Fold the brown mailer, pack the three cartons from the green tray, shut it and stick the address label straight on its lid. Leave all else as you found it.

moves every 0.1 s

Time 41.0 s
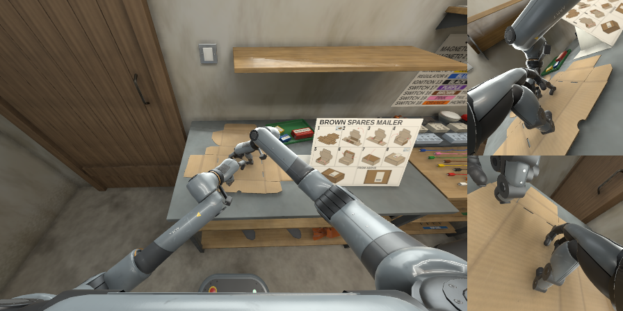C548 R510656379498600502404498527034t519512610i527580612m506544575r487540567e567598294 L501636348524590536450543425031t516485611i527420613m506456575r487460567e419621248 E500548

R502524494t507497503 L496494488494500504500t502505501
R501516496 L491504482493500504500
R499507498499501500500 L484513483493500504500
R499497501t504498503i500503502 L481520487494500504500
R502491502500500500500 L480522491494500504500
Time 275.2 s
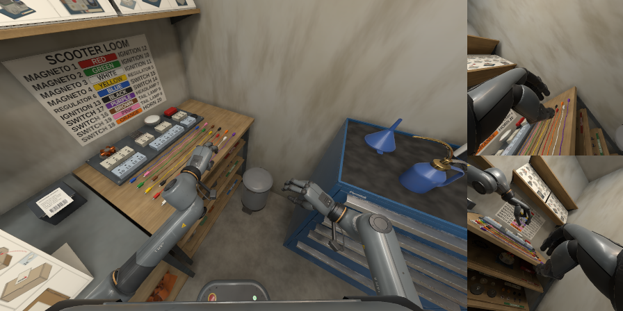C547 R551629323446564554454423545030t516524624i526570625m506570625r487540567e575615199 L478613356518572568481570431028t517475624i526431625m506431625r487460567e416621239 E499547

B500500579
B500500575
B500500571
B500500565
L501500500 B500500557
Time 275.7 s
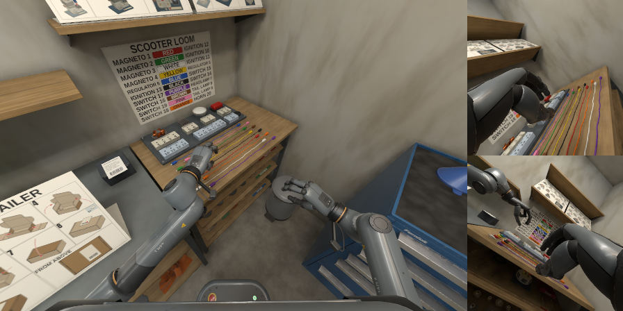C547 R551629323446564554454424545030t517524624i526570625m506570625r487540567e576615200 L478613356518571568481570431028t517475624i526431625m506431625r487460567e416621238 E499547

R501500500 B500500547
L501500500 B500500537
B500500528
R501500499 L501500500 B500500517
L502500500
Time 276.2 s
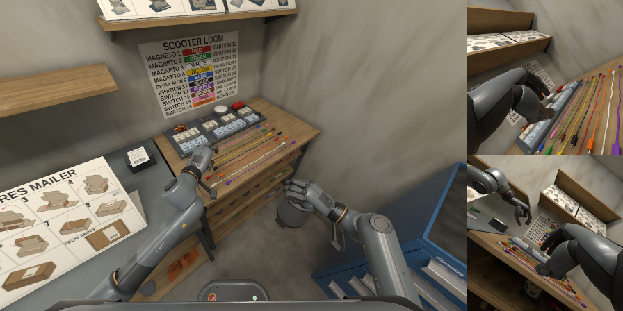C547 R551629323446564554454424545030t517524624i526570625m506570625r487540567e576615201 L478613356518571568481570431028t517475624i526431625m506431625r487460567e416621237 E499547

hold
hold
hold
hold
L497501500500498500500
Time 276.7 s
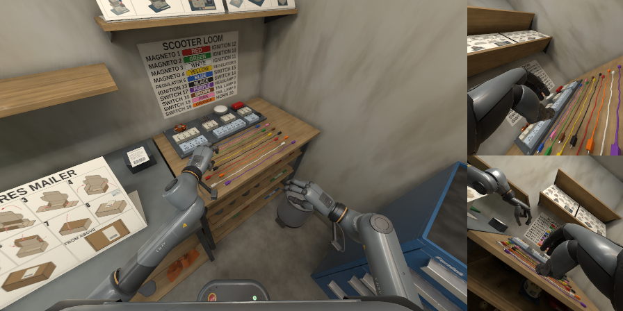C547 R551629323446564554454423545030t517524624i526570625m506570625r487540567e576614201 L478613356518571568482570431028t517475624i526431625m506431625r487460567e416621237 E499547

L485504501499490500500t500501500i500499500m500499500
L471508503499482500500
L459511504499481500500
L451513505499483500500e508502485
L446514506499486500500
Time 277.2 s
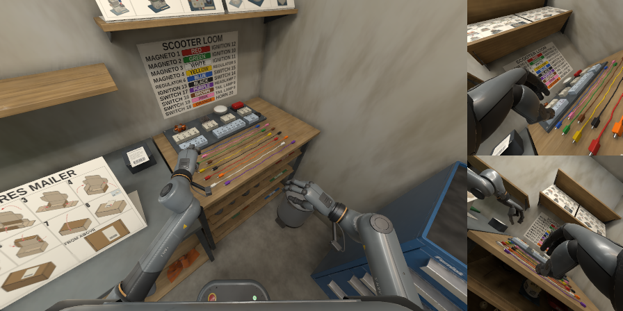C547 R551629323446564554454423545030t517524624i526570625m506570625r487540567e576614201 L458618358498573569502569427030t517476624i526430625m506430625r487460567e424623229 E499547

L446514506499487500500
L447513505499488500500
L448514505499488500500
L448514506499488500500e499499499
L447515506499488500500e498499501
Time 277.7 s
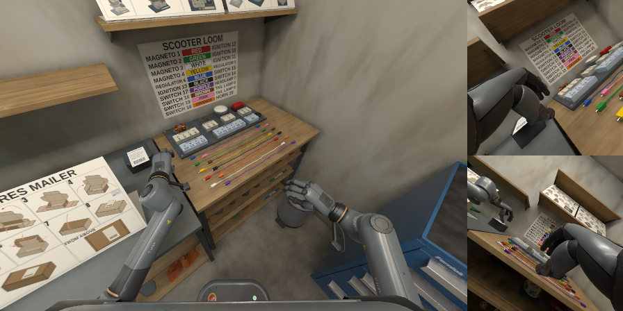C547 R551629323446564554454423545030t516524624i526570625m506570625r487540567e576615201 L429626361484574565519567428030t517476624i526430625m506430625r487460567e423623226 E499547

L447515506499488500500e500500504
L449514505499487500500e503502507
L453513505499487500500e504503509
L459513505499486500500e507503512
L467512504499484500500e512503515
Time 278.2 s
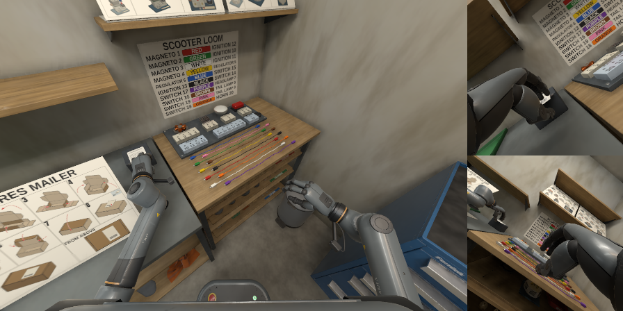C547 R551629323446564554454423545030t517524624i526570625m506570625r487540567e576615201 L403633364469575558537566434030t517476624i526430625m506430625r487460567e425624230 E499547

L475510504499483501500e508502517
L487506502499489501500e502501511
hold
hold
hold
